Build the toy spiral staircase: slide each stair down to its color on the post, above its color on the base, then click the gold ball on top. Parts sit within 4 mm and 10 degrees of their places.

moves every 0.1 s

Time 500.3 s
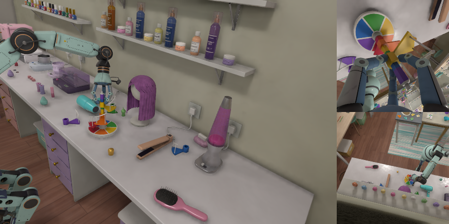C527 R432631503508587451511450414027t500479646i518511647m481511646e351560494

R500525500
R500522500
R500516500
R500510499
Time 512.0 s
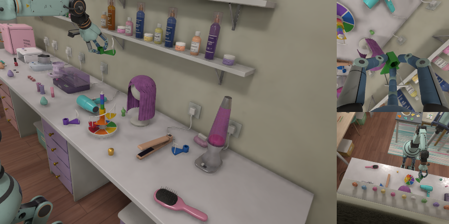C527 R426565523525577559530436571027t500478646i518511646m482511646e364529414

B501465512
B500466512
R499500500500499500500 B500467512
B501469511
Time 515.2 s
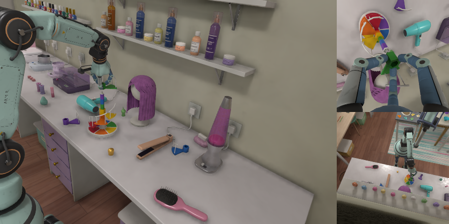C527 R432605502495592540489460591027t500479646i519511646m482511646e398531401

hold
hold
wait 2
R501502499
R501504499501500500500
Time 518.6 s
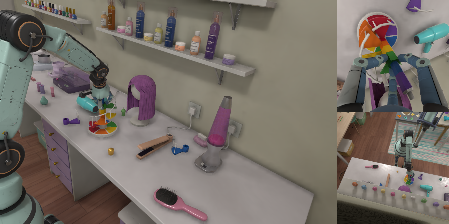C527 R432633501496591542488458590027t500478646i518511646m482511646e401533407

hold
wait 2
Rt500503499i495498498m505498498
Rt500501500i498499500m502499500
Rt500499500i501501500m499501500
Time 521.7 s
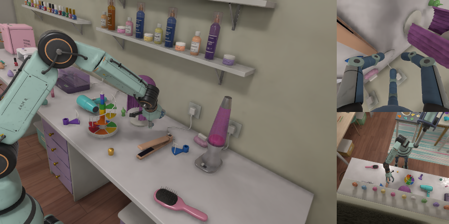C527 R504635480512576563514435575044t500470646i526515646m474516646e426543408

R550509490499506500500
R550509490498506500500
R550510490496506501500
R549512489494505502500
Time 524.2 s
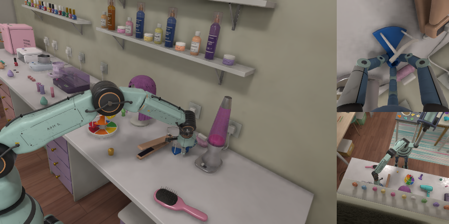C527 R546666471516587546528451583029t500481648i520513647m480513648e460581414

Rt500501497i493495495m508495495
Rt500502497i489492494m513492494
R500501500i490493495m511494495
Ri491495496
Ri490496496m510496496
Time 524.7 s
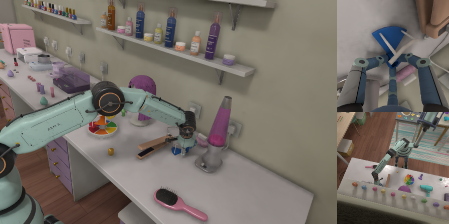C527 R546667471516587546528451583027t500479645i519511646m481511646e461581414

hold
hold
R500491500501500500500
R500479499502501499500
R498469493503506497500
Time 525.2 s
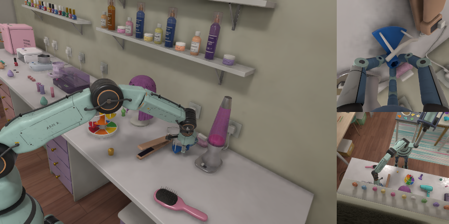C527 R546661470517586548529449581027t500479646i519511646m481511646e459578413

R495465487504512495500i490497496m510497496
R491465483503515494500
R488466482501517495500
R482466487500518496500
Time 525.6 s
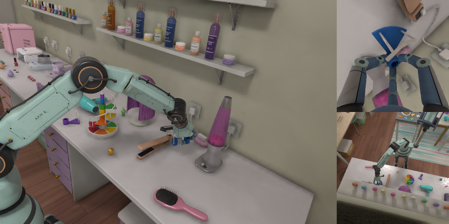C527 R543646463535582545542443571027t500479646i519511646m481511646e448560410

R474465494500519497500
R466464502501518499500i489497496m511497496
R461465508501516500500t500503499
R458468512501515501500
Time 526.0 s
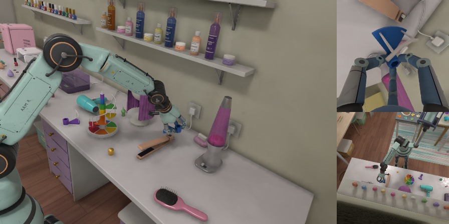C527 R528630464548580536557441557027t500479646i519511646m482511646e429545408

R457470514502514501500
R457472516502513502500
R457474517502513503500
R456476518502514502500
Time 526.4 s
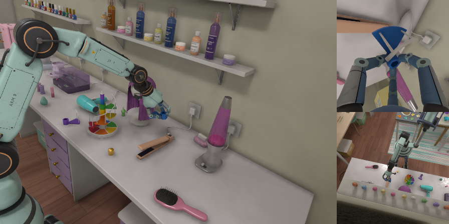C527 R509618471552580529568440542027t500479646i519511646m482511646e413536406

R455478519502514502500
R453480520502515502500
R453483520501517502500
R453485521501518501500
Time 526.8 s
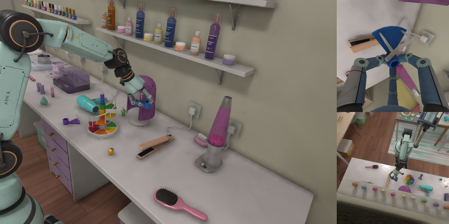C527 R488610479557581518577441524027t500479646i519511646m482511646e403532403

R453487522501518501500
R453490522500518502500m511497495
R452493523500519502500t500502499i488497495
R453496523500519502500
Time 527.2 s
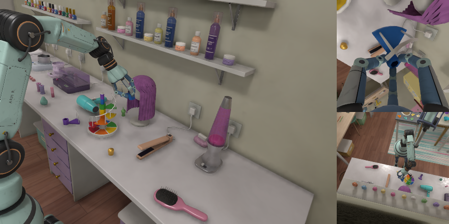C527 R468606488558581503581442501027t500479646i519511646m482511646e400533407

R453497523500519502500i489498496m510498496
R454498523500519503500
R453498524501519504500m511498496
R456499524501517505500
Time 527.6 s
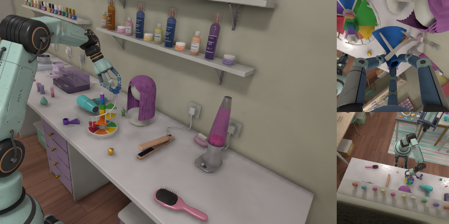C527 R447604497554584488581445478027t500479646i519511646m482511646e399538418

R461500522501515506500
R471502517502510507500
R482502512502505507500
R492501505
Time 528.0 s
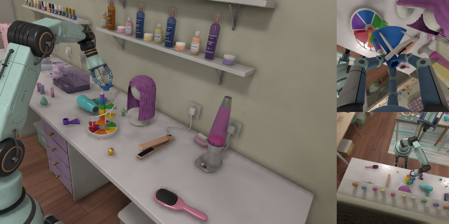C527 R436605503544588483582453466027t500479646i519511646m482511646e397543427

R498501502501500502500
hold
hold
hold
R498501499
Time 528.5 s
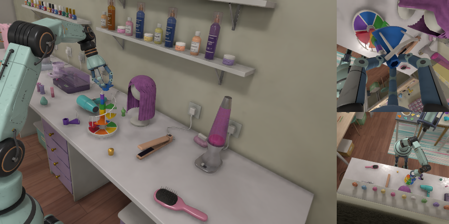C527 R436605503543589484582454466027t500479646i519511646m482511646e397543428

R496501499
R495501499501500501500i488498496
R495502499
R496502499
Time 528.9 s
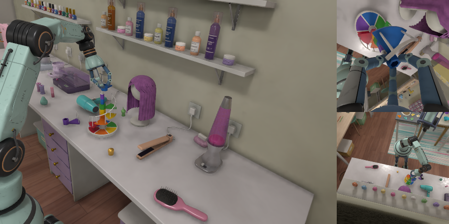C527 R434606503543589485582455466027t500479646i519511646m482511646e397542427

R496502499501500501500
R496502499
R496503500
R497504500
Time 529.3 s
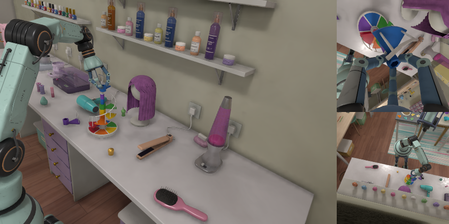C527 R432607503542590486583456466027t500479646i519511646m482511646e396542426

R499505500
R500505500
R500505500
R500505500
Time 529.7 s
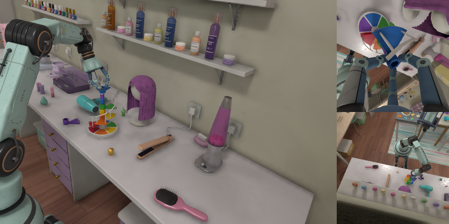C527 R432609503542590486583456466027t500479646i519511646m482511646e396542426

R500505500
R500505500
R500505500
R500505500t500502500
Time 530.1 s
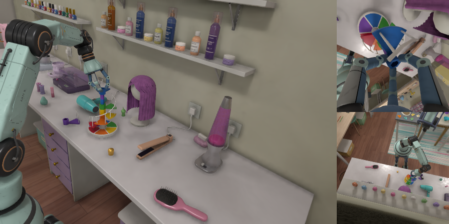C527 R431611503542590486583456466027t500479646i519511646m482511646e397542426

R500505500
hold
Rt500502499
hold
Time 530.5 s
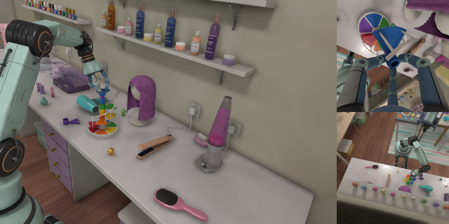C527 R431613503542590486583456466027t500479646i519511646m482511646e397542427

hold
R500506500t500501499i490498496m510499496
R500513500i491498497m509499497
R500519500t500501500m508499497
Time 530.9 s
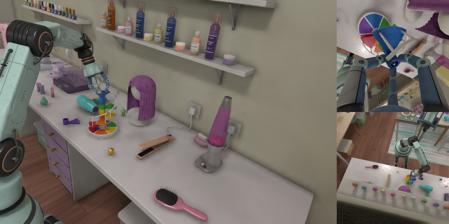C527 R431616503542590486583456466027t500478646i519511646m482511646e397542427

R500520500i492499497
R500518500t500501500
R500516500
R500512500
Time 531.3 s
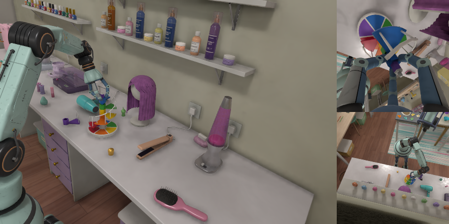C527 R431624503542590486583456466028t500478646i519511646m481511646e397543429

R500508500
hold
hold
Rm508499498
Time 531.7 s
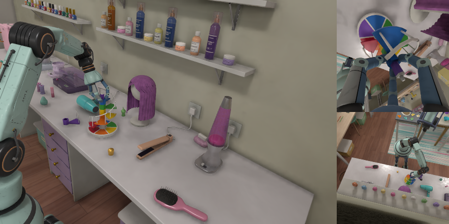C527 R431625503542590486583456466028t500478646i519511646m481511646e397544429

hold
Ri494499498m506499498
Rt500501500i498500499m502500499
Rt500499500i501501500m499500500
Rt500496500i503502500m497502500
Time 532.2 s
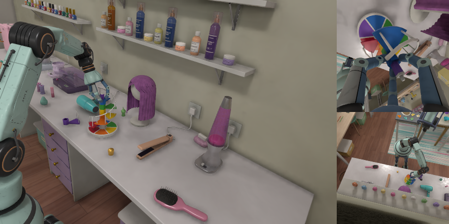C527 R431625503542590486583456466030t500478646i520512646m480511646e397544429

Rt500494500i504502500m496503500
Rt500493500i506503500m494504500
Ri504502500
hold
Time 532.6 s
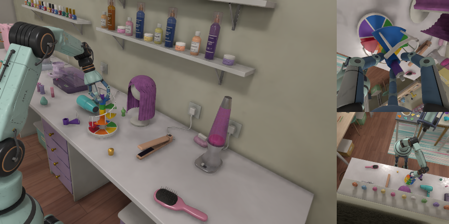C527 R431625503542590486583456466043t500470646i526515646m474515646e397544429

hold
Rt500499500
R499498500500500499500
R495491501
R490483503500500498500
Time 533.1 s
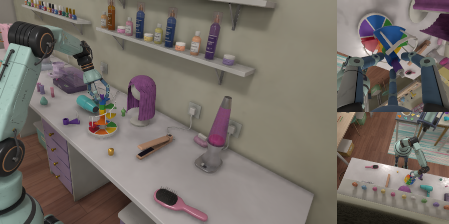C527 R430622503543589486582455466044t500470646i526515646m474515646e397543429

R482481503498496494500
R475487501497491491500
R469499498497487492500
R467511496498483495500
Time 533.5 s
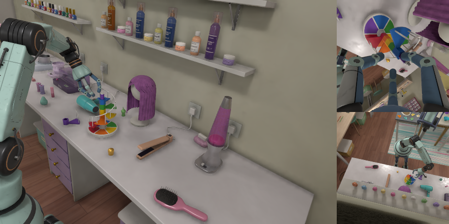C527 R419619503554584490581445480044t500470646i526515646m474515646e392542427

R466519498499481497500
R466522500499481498500
R467525502499482499500
R467526503499481500500
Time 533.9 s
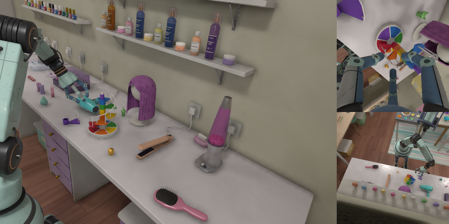C527 R404629504557582505582442504044t500470646i526515646m474515646e387540425

R467527504499481500500
R467526504500481501500
R469525504499481502500
R471524504498481503500
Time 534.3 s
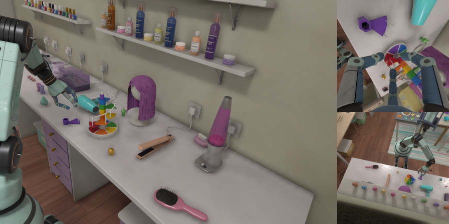C527 R390640506553582520577443528044t500470646i526515646m474515646e383540426

R474523504498483504500
R476521504498485505500
R481517503498489505500
R486513503498493504500
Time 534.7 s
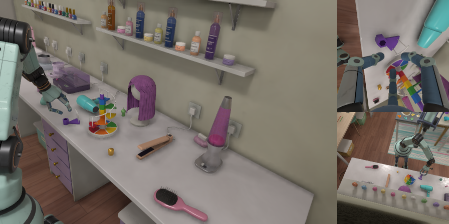C527 R380649507543586527573449545044t500470646i526515646m474515646e381542428

R492507502498496503500
hold
R500500500
hold
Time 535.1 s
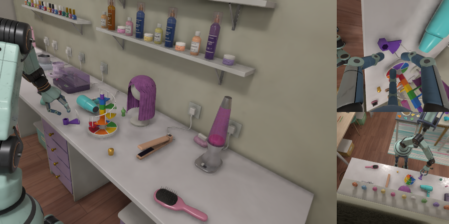C527 R379650508541587526573451548044t500470646i526515646m474515646e381542428

R500502500
R499509500t500503499i496498499m504497499
R498518501t500502500i499500500m502499500
R497526502i497499499m503498499
